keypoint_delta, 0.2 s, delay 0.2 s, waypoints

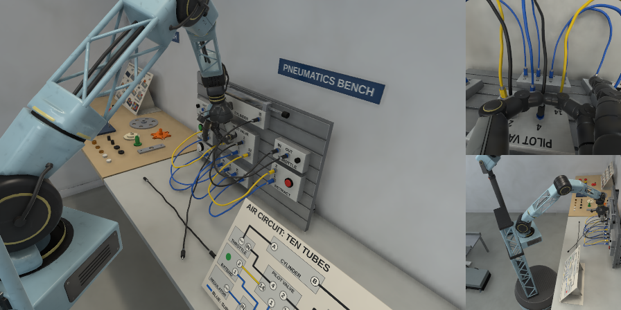R -7 534 1070, 18 98 6, -64 7 76, 0, tips 0 -11 158, 30 94 177, 0 7 160, -30 95 176. Base. Camera 769, 3 49 87, 100 -5 0

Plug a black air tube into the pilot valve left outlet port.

R510496506500501501500501501t500509495i500507496m500486491r500507497 B500500500
